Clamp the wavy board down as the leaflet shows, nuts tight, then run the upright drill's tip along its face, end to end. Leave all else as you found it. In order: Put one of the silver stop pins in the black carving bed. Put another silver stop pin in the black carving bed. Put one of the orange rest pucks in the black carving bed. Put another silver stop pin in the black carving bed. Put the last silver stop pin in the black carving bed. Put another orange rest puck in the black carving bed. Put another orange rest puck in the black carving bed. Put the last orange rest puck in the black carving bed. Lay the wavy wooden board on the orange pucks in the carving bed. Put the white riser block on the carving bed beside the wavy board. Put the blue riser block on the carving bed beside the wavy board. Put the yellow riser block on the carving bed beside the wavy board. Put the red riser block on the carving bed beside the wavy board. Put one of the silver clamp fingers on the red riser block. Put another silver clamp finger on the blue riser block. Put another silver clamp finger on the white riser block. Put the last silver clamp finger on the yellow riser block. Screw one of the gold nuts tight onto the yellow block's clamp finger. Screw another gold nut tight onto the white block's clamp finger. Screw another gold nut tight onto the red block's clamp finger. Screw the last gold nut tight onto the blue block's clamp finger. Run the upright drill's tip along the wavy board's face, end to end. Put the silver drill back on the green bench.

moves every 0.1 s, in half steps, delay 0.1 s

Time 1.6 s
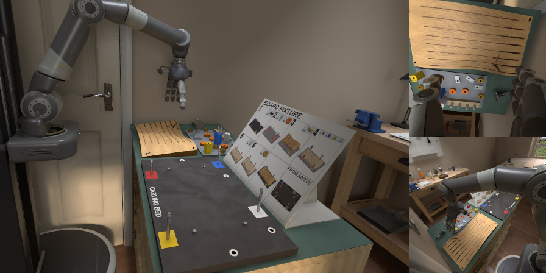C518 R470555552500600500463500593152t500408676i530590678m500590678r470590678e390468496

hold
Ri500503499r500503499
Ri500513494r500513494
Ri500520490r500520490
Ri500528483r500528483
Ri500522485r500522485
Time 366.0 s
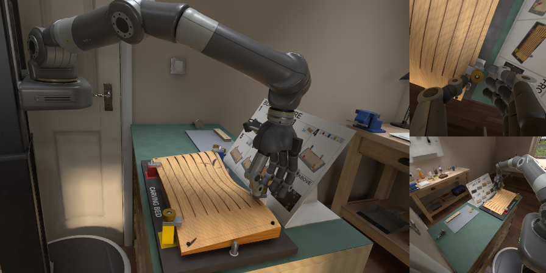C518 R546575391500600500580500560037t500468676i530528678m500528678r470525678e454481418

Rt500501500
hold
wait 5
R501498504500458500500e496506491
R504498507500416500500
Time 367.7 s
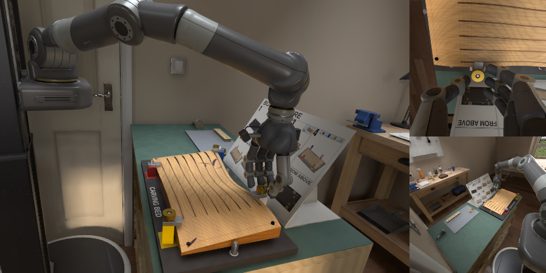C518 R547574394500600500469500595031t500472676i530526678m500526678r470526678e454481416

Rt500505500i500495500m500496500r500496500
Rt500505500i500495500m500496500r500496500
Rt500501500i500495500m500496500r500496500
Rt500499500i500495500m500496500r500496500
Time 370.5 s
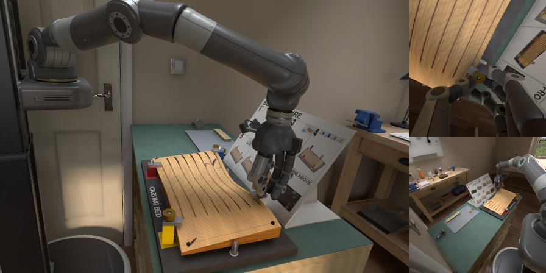C518 R545575391500600500576500566015t500482674i530508677m500521678r470496672e454481417

R506496501t500499500i500504501m500501500r500501500
Rt500498500i500506501m500502500r500503500
Rt500498499i500506500m500504499r500505500
Rt500494500i500512500m500507500r500513503
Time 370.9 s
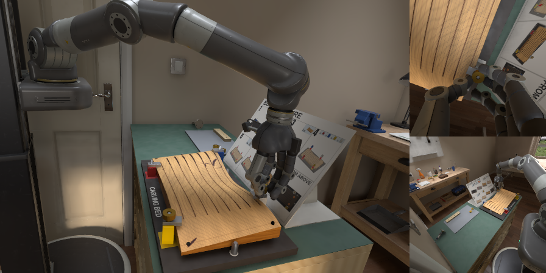C518 R546575391500600500580500560020t500478675i530511678m500522678r470497672e454481417

Rt500489500i500516500m500507500r500524505
Rt500488500i500515500m500503500r500522504
Rt500495500i500508500r500518503
Rt500501500i500502500
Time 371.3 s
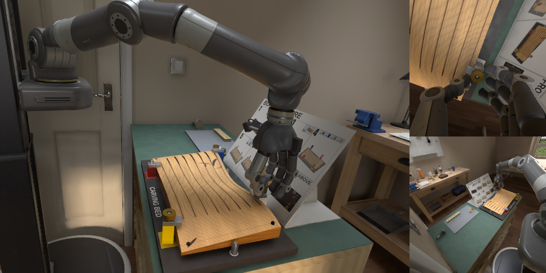C518 R546575391500600500580500560036t500469675i530526678m500528678r470517676e454481417

Rr500506501
Rr500503501
hold
hold
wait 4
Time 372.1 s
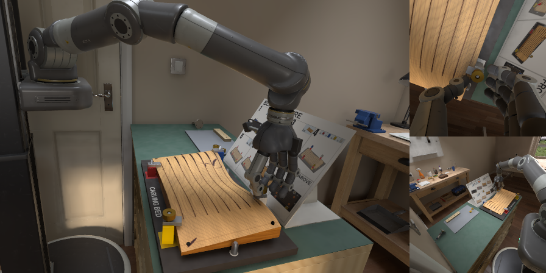C518 R546575391500600500580500560035t500470675i530528678m500528678r470527678e454481417

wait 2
R500470500
R497442507
R491446543500490500500
R482470581500478500500
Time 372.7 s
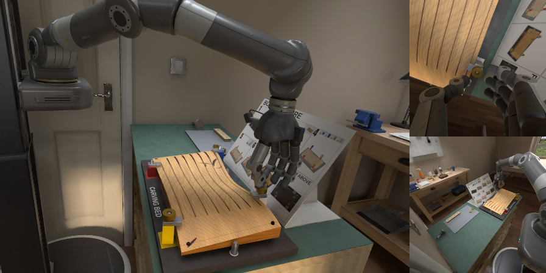C518 R546567392500600500579500561035t500470675i530528678m500528678r470527678e453477417

R477488607498472500500e478432513
R475496617500470500500e481442516
R474498622500468500500e486452521
R474498622500468502500
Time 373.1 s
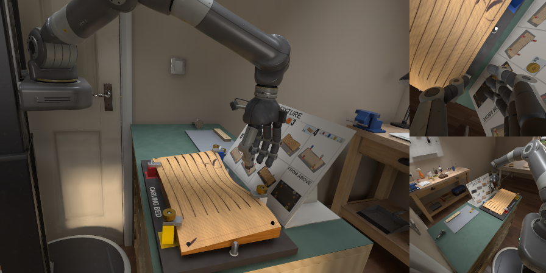C518 R541565416501600500564500577035t500470675i530528678m500528678r470527678e448462420

R475500624502468502500
R474500622502470502500
R474500620500470500500
R474498622500468500500e503478532
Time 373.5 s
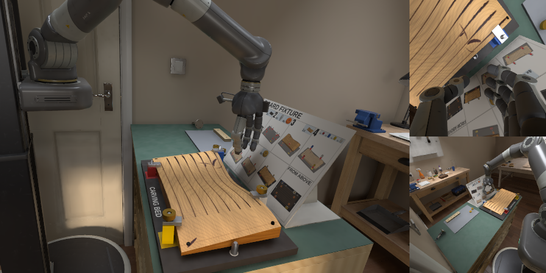C518 R535565440500600500547500588035t500470675i530528678m500528678r470527678e447454427

R472498622500468502500
R474500620502468502500
R476500621502470500500
R474500622500474500500
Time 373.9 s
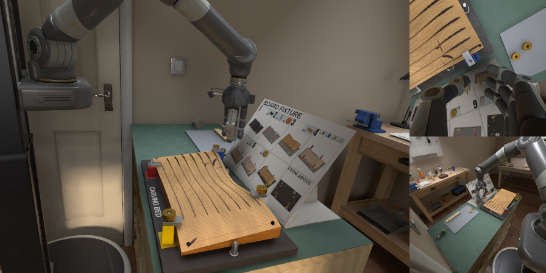C518 R530565467500600500524500597035t500470675i530528678m500528678r470527678e448450436

R474500622500484500500e514498546
R476502619
R477514613
R478528603
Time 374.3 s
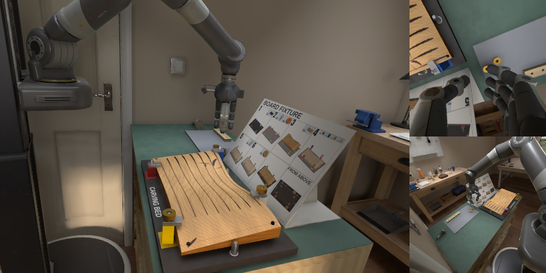C518 R524565493500600500511500599035t500470675i530528678m500528678r470527678e451449447

R483552573
R491570543
R497574517e528544508
R499562506
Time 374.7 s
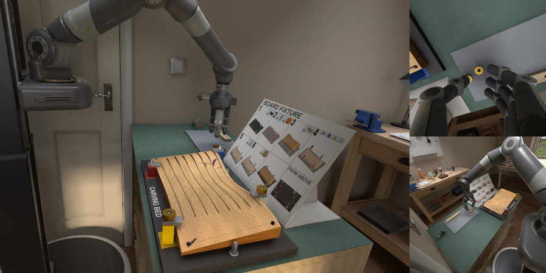C518 R520578511500600499511501599035t500470675i530528678m500528678r470527678e456454457

R498536500
hold
R500500498
hold
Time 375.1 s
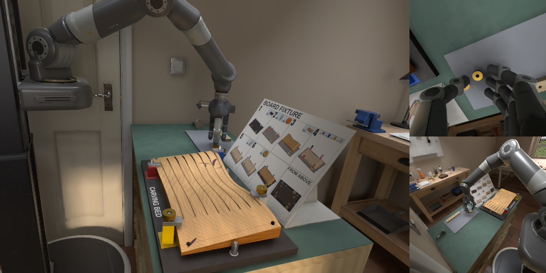C518 R520584511500600500511500599035t500470675i530528678m500528678r470527678e459459457

hold
hold
hold
R502518500
R502534502
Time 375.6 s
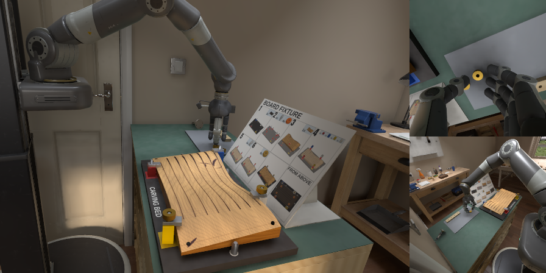C518 R520584511500600500511500599035t500470675i530528678m500528678r470527678e459459457

R500536502
R500526500500498500500t500503500i500497500m500496500r500496500
R500514500t500504500i500496500m500495500r500495500
Rm500495500r500495500
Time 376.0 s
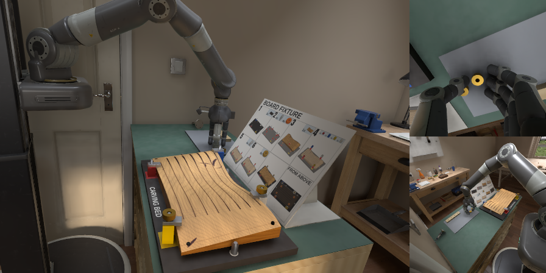C518 R520591511500600500511500599033t500470675i530527678m500527678r470527678e461463458

Rt500504500i500496500m500495500r500495500
Rt500504500i500496500
Rt500499500i500500501m500499500r500499500
Rt500502499i500501500m500498499r500500499
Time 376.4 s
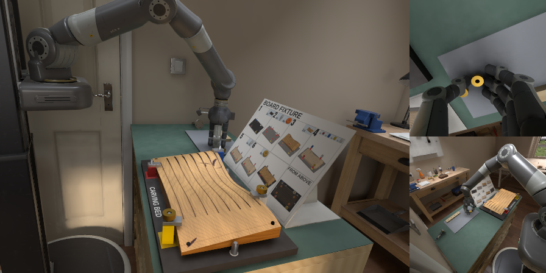C518 R520592511500600500511500599025t500474676i530522678m500523678r470521678e461464458

Ri500501500r500500499
R500498500t500504499i500499499m500497499r500498499
R500484500
R500466500r500499500
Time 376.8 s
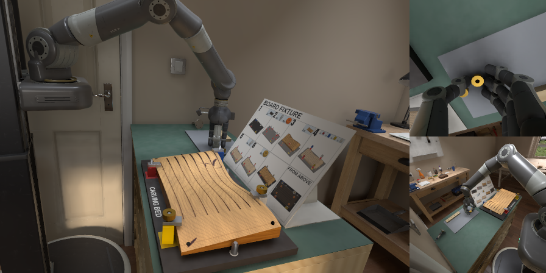C518 R520592511500600500511500599025t500474675i530523678m500523678r470520677e461464458

R498442498
R494422493e474456485
R477426468500492500500e464448465
R458444437500484502500m500496499
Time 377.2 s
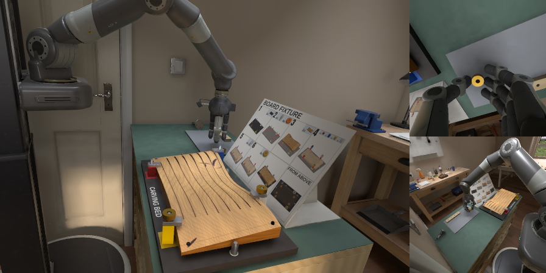C518 R520580511501600500511500599025t500475675i530522677m500523678r470519677e457456456

R442468416500478502500
R436488407500476502500
R433500404500476502500
R433502404500476502500e446468436
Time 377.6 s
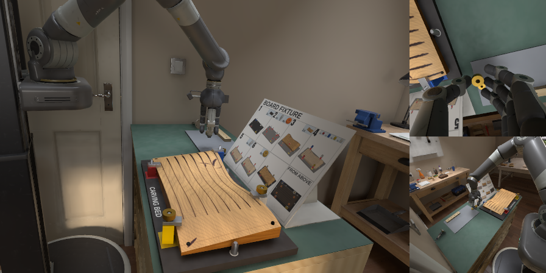C518 R509572494501600500495500600025t500475675i530522677m500523678r470519677e446444443

R431500404498476500500e442470438
R431500406498476500500
R433500406500474502500
R433500406500474502500
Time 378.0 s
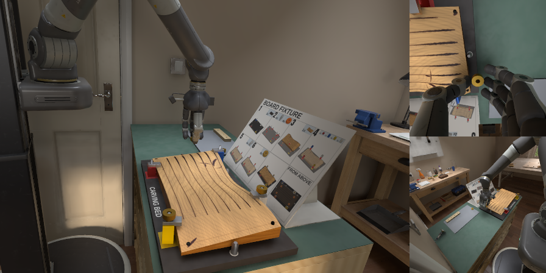C518 R494572473501600500477500597025t500475675i530522677m500523678r470519677e433437430

R433500404498476502500
R433500404498476502500
R433500406500476500500e428484458
R436500409500478500500e429488462
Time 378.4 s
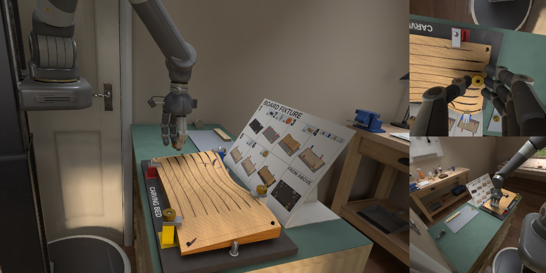C518 R479572451500600500458500591025t500475675i530522677m500523678r470519677e418431421

R446500425498482502500e443492473
R462500447498486502500e460494484
R482500473
R494500491500498500500
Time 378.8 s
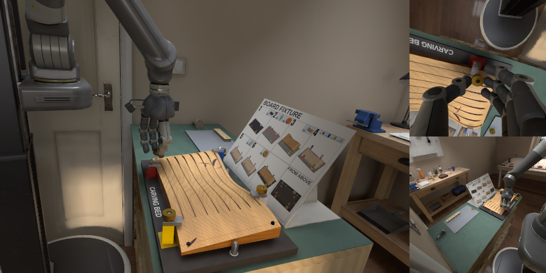C518 R467572435500600500445500584025t500475675i530522677m500523678r470519677e405429414

R500500500
hold
hold
hold
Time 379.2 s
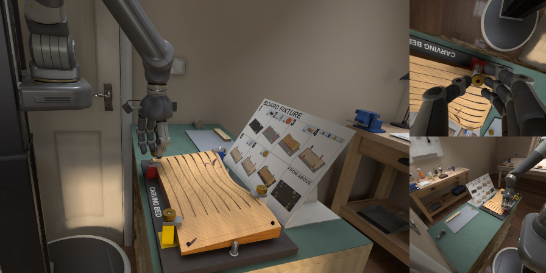C518 R466572434500600500444500583025t500475675i530522677m500523678r470519677e404429414

hold
R491502496
R484506491
R486510493
R493512495
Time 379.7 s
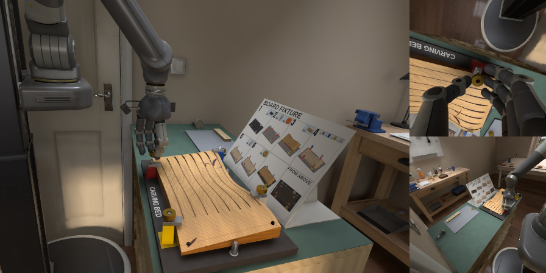C518 R465573433500600500444500583025t500475675i530522677m500523678r470519677e403429414

R500510500
R502508502
R502508502
R500510500
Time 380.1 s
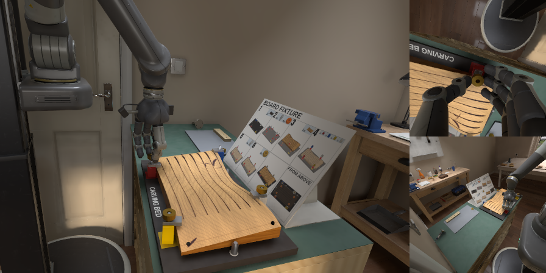C518 R464575432500600500444500583025t500475675i530522677m500523678r470519677e404430413

R500510500
R500510500
R500506500
hold
